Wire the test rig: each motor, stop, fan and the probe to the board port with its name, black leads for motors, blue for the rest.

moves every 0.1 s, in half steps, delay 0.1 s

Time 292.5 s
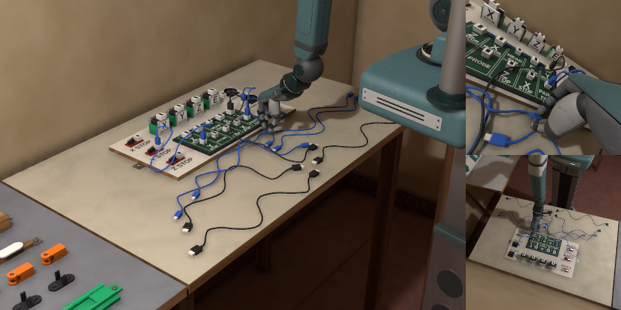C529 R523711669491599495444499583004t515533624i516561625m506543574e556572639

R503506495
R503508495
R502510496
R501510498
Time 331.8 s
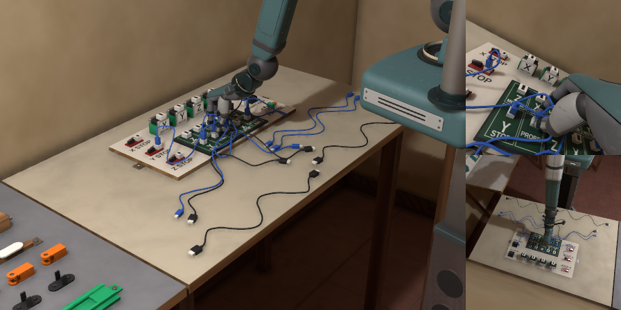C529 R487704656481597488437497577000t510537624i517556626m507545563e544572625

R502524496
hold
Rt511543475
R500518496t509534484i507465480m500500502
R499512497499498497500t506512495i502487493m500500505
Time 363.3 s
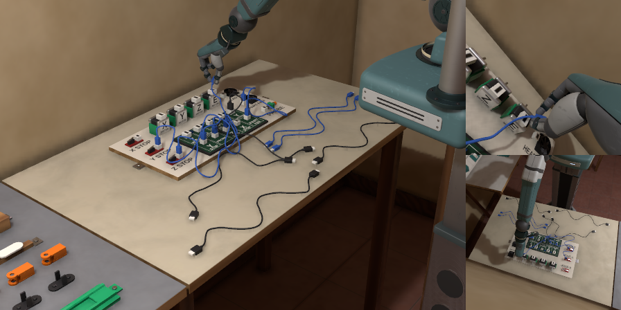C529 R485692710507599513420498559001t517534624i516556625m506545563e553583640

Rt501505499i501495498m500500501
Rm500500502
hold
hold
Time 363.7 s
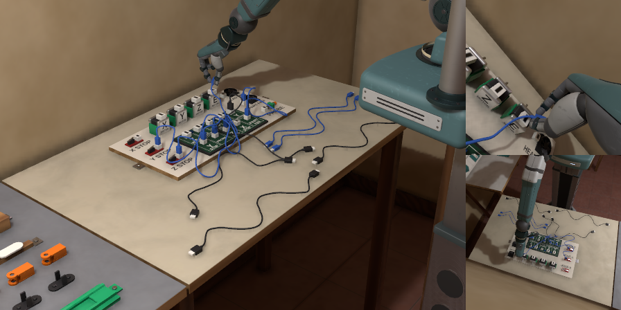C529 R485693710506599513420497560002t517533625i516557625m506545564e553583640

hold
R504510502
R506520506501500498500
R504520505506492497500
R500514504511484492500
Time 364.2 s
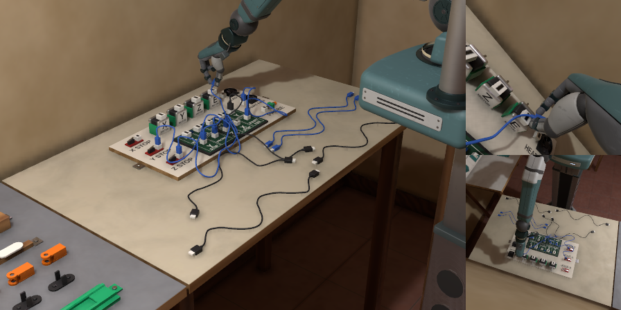C529 R486694710506599513420497559002t517533625i516557625m506545565e553585640

R499510502514480491500
R497508501515480492500
R498508499520478492500
R497506496522476493500
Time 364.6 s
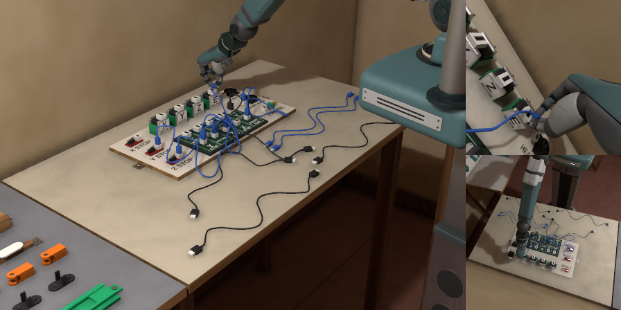C529 R485697711509597523413497549002t517533625i516557625m506545565e552587640

R497506496524476493500m500499501
R497506496526476493500
R497508496526476493500t501507498i500493498
R497508496524478493500t501509498i501492498m500500499
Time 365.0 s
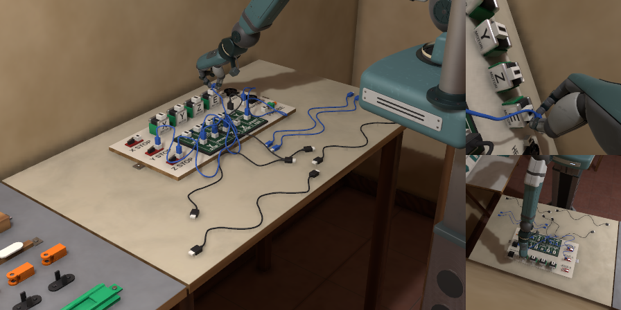C529 R485697711508591541406494533002t517533625i516557625m506544566e552587640

R496508498525478491500t501510497i501491497m500501498
R496508498527478492500t502511497i502490497
R496510498527478492500t502513496i502489496m500501498
R496510498524480493500
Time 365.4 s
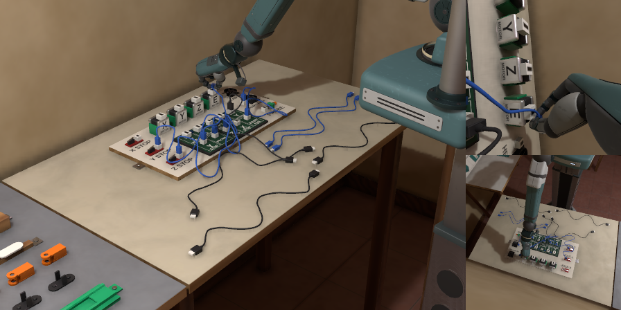C529 R484698711505581558401495516002t517533625i516556625m506545564e551588639

R498512499516488495500
R500512500
R500512500
R500508500
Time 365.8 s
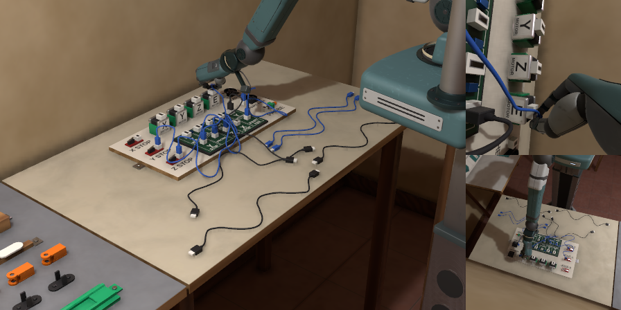C529 R484699711502573568400497506002t516533625i516556625m506545563e550589639

R500498500
R499482502
R499460502
R502436501t501509497i501493497
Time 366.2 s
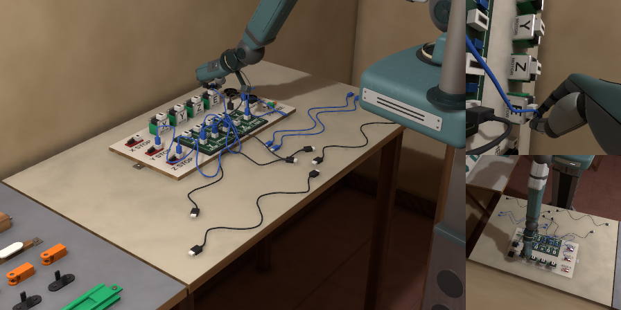C529 R484698711503574568400498506002t517534625i516556625m506545563e550588638

R515418497496504503500t500506499i500496499
R532416492492510507500m500499501
R549438485487518511500t501507498i501494498m500499502
R563466479481522515500i501492498
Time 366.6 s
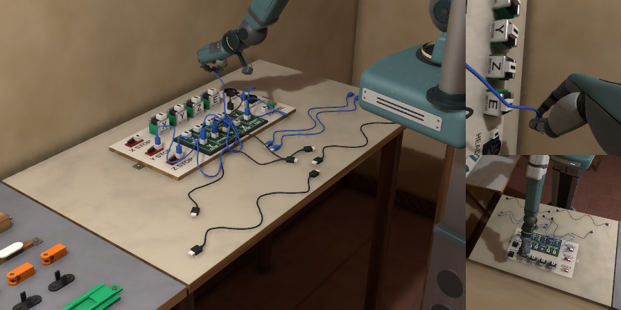C529 R486683710503575566401496509002t517534625i516557626m506545563e553574637

R569488478480524516500t501509497i502491497m500501500
R570496476480526516500t500510497i501490497m500501499
R570500476481526515500t500511497i502489496
R570498476481526515500t500510497i501490496m500500499
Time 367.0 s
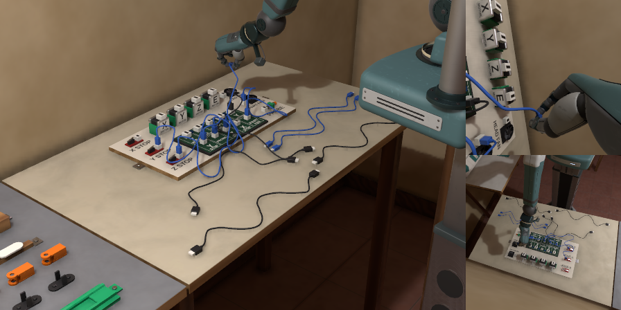C529 R499679705504583555405487527002t518534625i516557626m507545564e558563636

R567500477483526516500t500506499i501494498
R566506478482526517500i501495498m500499501
R558526481483526518500
R551548484484524517500m500499502
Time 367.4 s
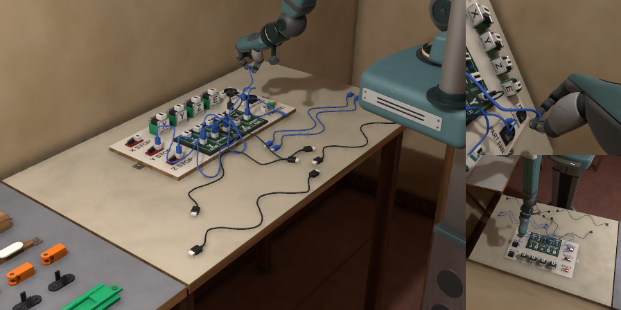C529 R513679699503590543413481546002t517533625i516556625m507545563e563557636

R534576491485520515500t500506498
R518590500489516512500
R507586504493512510500
R504568502496508507500
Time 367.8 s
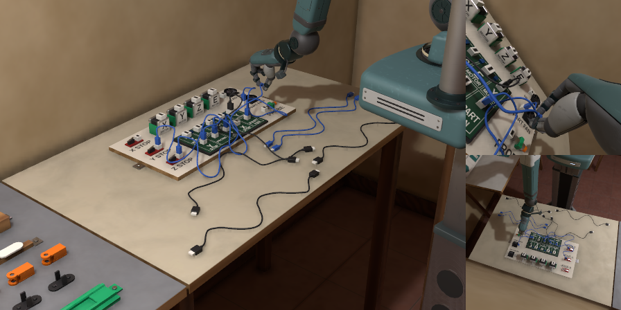C529 R520693697498594534423477560002t517534625i516557625m507544565e563566641

R502538501t499506498
hold
R500500500500500500500m500500501
hold
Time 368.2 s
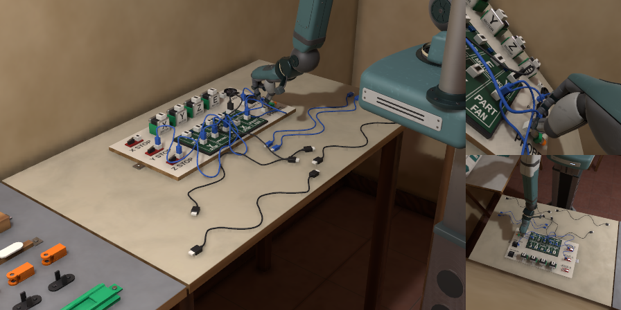C529 R520702697496595532426476563002t516534625i516557625m507544565e561574644

hold
R504500502500502500500t500507498i501493498
R505502503m500500499
R501506498500500500500
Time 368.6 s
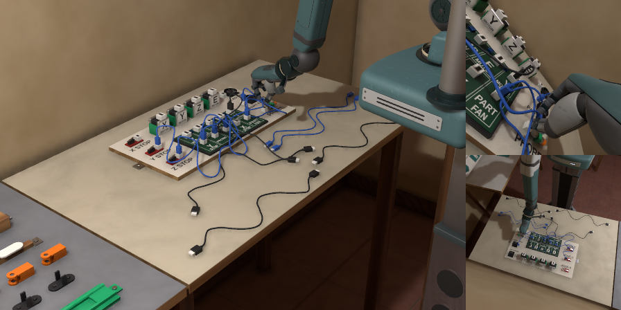C529 R521702697496595532427476563002t516534624i516557625m507544566e562574644

R493510492500498500500
R486512488500496500500
R486512488
R497510489
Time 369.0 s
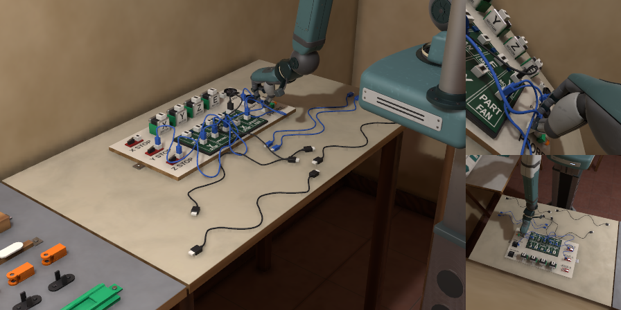C529 R520704696496595532426476563002t516534624i516557625m507544565e561576644

R507506490
R504502500
R495500509
R500500504
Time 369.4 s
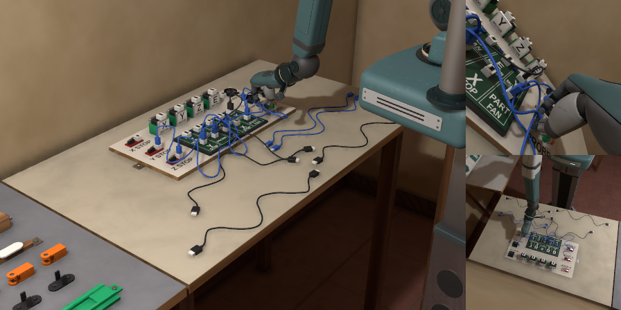C529 R520705695496595532426476562002t515534624i516557625m507544565e560577644

R509500496
R504500500
R495500509
R500502504
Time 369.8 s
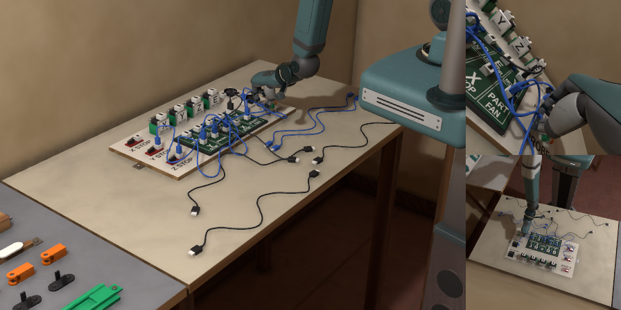C529 R520705695496595532426476562002t515534624i516557625m507544565e560577644

R509502496500502500500
R509500496
R503500504
R500500509496500495500
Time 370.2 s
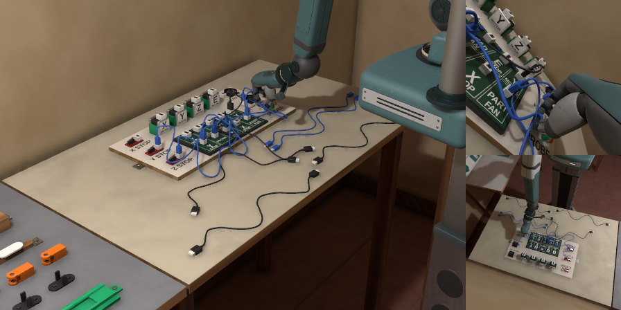C529 R520706695496595532426475563001t515534624i516557626m507544565e561577644

R502498513490502493500t501508498
R504496514487502491500t500509497i501491497m500501499
R507496513487502491500t500510497i501490497m500501498
R507498513487502491500t500511497i502489496
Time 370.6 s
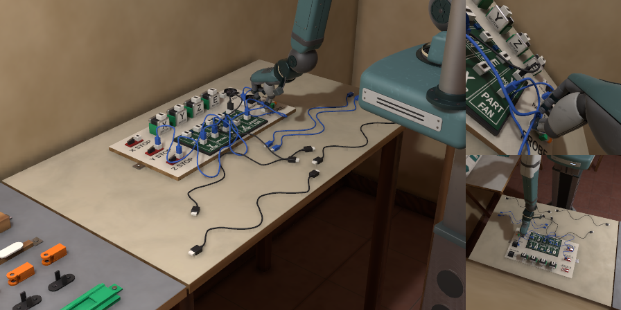C529 R520705697500596527426482564001t516534624i516557625m507544565e561575644

R507500513487502491500t500512496i502487495
R507502513488502489500t500514496i502486495m500500499
R507504513490500490500i502486495
R509506509499490488500
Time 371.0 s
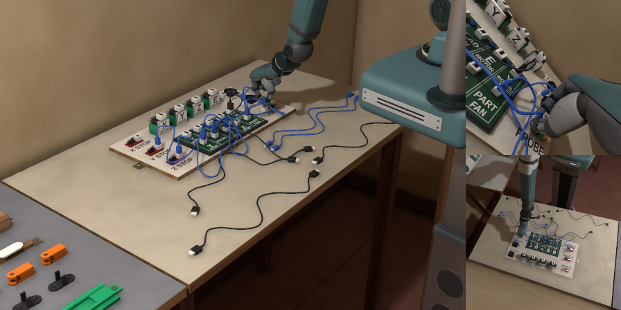C529 R521704699506598519426492566001t516535624i516557625m507545563e563573644

R509508505507484488500
R507508504503494495500
R503510504494508503500
R499512502494508503500
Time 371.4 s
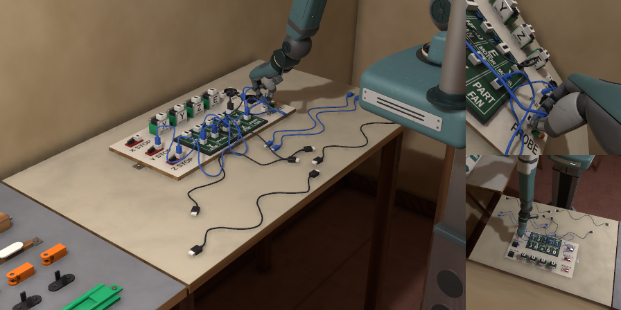C529 R522704700511597521422496562000t517536624i516558626m507545563e563573645

R498512499498498499500
R498512499502494496500
hold
hold
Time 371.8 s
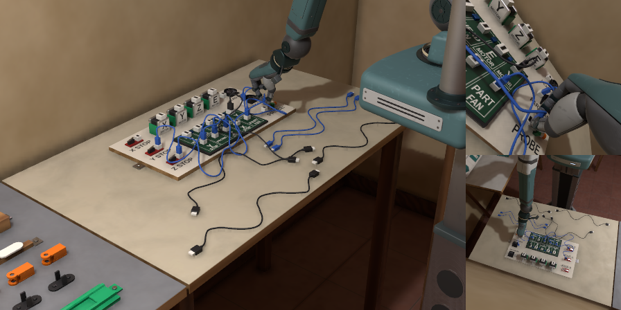C529 R522704700511598519423496563001t516535624i516557626m507545563e563573645

hold
hold
Rt501517494i503482493
R500512500501498498500t502524490i505475489
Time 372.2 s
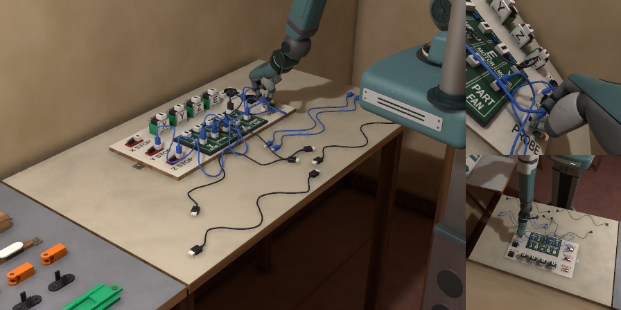C529 R522704700511598519422496563001t516535624i516557626m507545563e563573645

R501514498502494496500t502525490i505474488
R501514498502494496500t502525489
R502516501497502501500
R504518502493510505500
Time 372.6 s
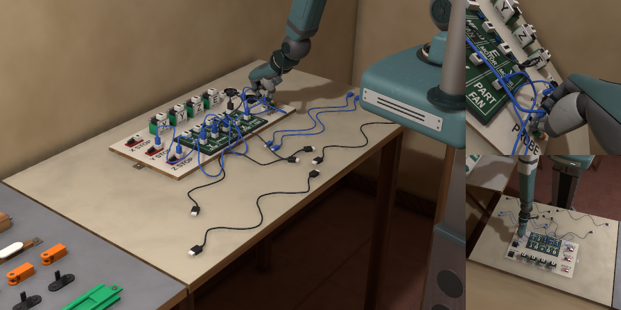C529 R522704700511597521421496561000t516536624i516556626m507545563e562574645

R504518502495506502500
R502520501499498497500
R501520498502496496500
hold
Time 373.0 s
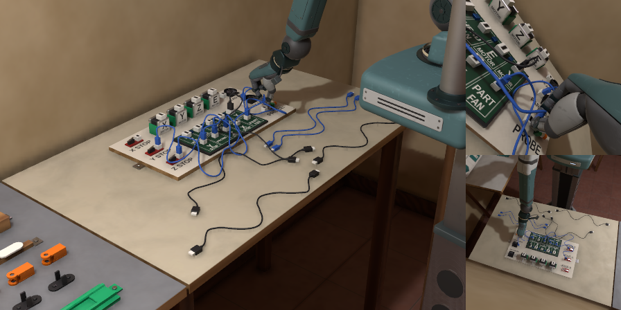C529 R522705700510598519423496563000t516536624i516557626m507545563e563574645

R502518501
hold
hold
R499508502495506502500t502523491i505476489
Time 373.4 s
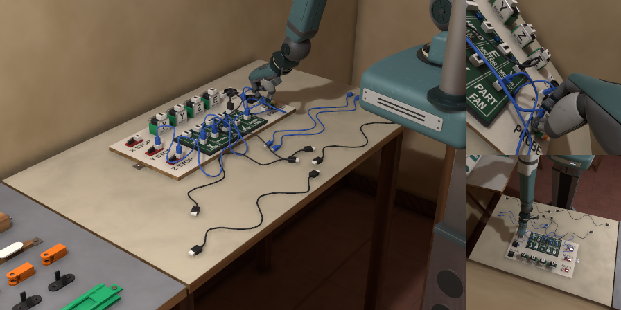C529 R522705699510597520422496562000t516536624i516557626m507545563e562574645

R499498502493510505500t502520493i504479491
R501496503498510508500t501518494i503481492
R503494499508504511500t501516495i503483494
R501490494516500513500t500511497i502488496
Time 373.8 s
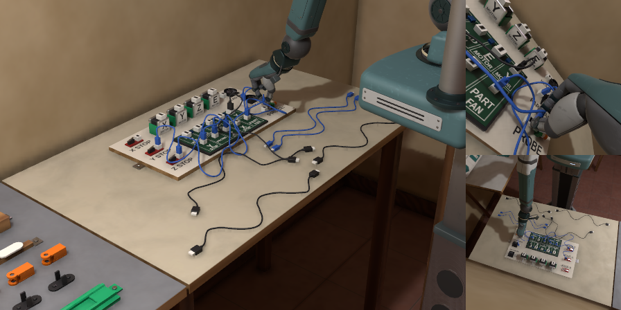C529 R522704700508598517425495566000t516535624i516556626m507545563e563573645

R497486489518498514500t500507498i501492498
R495492484518498514500m500500501
R498498483514498512500
R499502488510498507500m500500502
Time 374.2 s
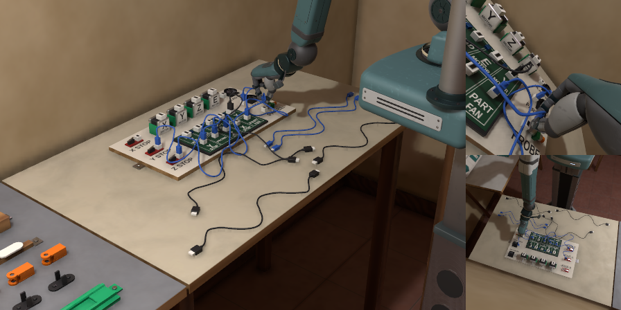C529 R521702698499596528426480565001t515535624i516557626m507545563e562573644

Ri501492497
hold
Rm500500501
R500498500
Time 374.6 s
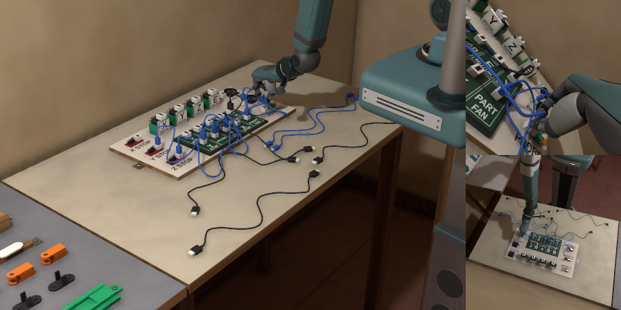C529 R521702697496595532427475563001t515534624i516557626m507545565e562574644

R501488503
R503478506500502500500
R504482505
R502492501
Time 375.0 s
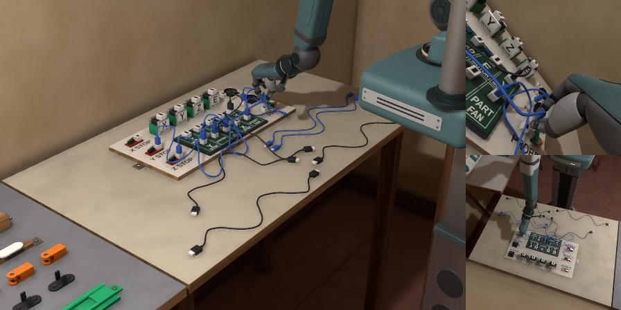C529 R521700698496595532427475564001t515534624i516557626m507545565e562572644

hold
hold
R501520503
R503536504
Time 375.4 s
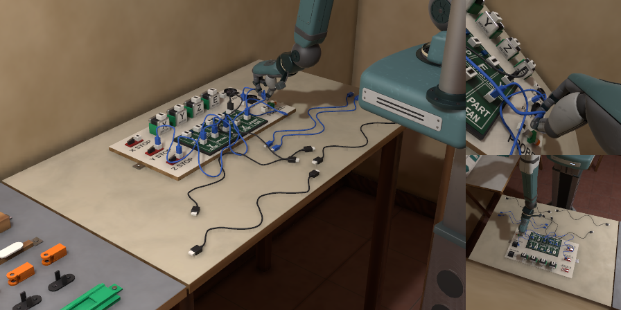C529 R521699698496595532427475564001t515534624i516557626m507545565e562571644

R498534499
R494518494500498500500
R491508491
R493506492500498500500
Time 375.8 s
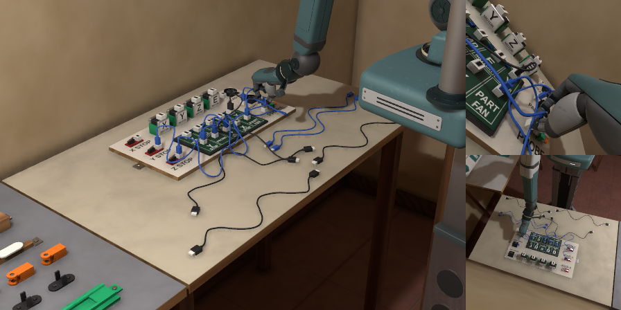C529 R521705698496595532427475564001t515534624i516557626m507545565e561577645

R500506491
R506504492
R503502499
R496502507
